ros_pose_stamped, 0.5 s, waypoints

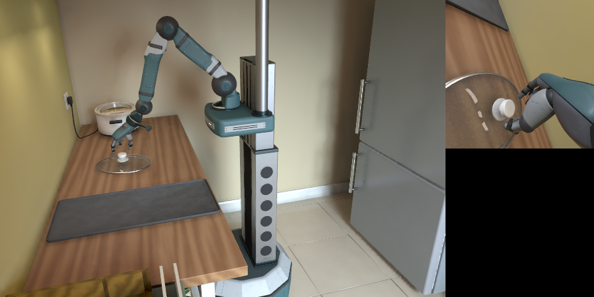R 552 -55 82, 11 -32 -94, 95 31 1, 37, tips 15 11 125, 15 82 126, 7 44 74. Base. Camera 437 1579 711, -20 -90 -38, -97 24 -4
pose: {position: {x: 0.5525, y: -0.0555, z: 0.0820}, orientation: {x: 0.581, y: 0.796, z: -0.097, w: 0.140}}
gripper: {position: 0.0369}
thumb: {thumb_x: 0.0151, thumb_y: 0.0111, thumb_z: 0.1245}
index: {index_x: 0.0150, index_y: 0.0821, index_z: 0.1257}
middle: {middle_x: 0.0065, middle_y: 0.0439, middle_z: 0.0744}
base: {forward: 0.0000, left: 0.0000, turn_left: 0.000}

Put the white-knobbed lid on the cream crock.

pose: {position: {x: 0.5523, y: -0.0557, z: 0.0564}, orientation: {x: 0.569, y: 0.802, z: -0.104, w: 0.147}}
gripper: {position: 0.0367}
thumb: {thumb_x: 0.0151, thumb_y: 0.0115, thumb_z: 0.1244}
index: {index_x: 0.0151, index_y: 0.0823, index_z: 0.1257}
middle: {middle_x: 0.0065, middle_y: 0.0439, middle_z: 0.0745}
